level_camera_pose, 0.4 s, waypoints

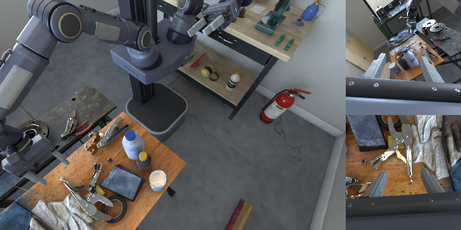R -343 588 123, 37 88 -30, -61 -1 -79, 70. L 105 311 498, -71 29 -64, -44 53 72, 70. Camera 717, 6 86 51, 100 -7 0
R414647281537588470439499421070 L526578374429529436456553572070

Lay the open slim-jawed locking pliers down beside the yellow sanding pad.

done
